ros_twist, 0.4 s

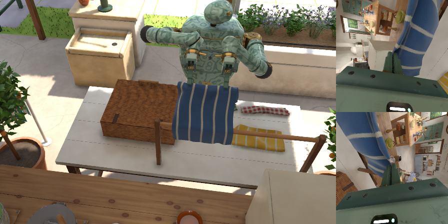R 617 -91 518, 85 0 -52, 52 0 85, 2. L 622 76 520, 86 -2 -50, -50 0 -86, 2. Base. Camera 1697 -39 1474, -68 -10 -73, -14 99 0

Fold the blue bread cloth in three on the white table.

right_twist: {linear: {x: -0.043, y: 0.022, z: 0.163}, angular: {x: -0.01, y: 0.07, z: 0.00}}
right_gripper: {position: 0.004}
left_twist: {linear: {x: -0.043, y: 0.022, z: 0.164}, angular: {x: 0.00, y: 0.11, z: 0.00}}
left_gripper: {position: 0.004}
cmd_vel: {linear: {x: 0.000, y: 0.000}, angular: {z: 0.000}}
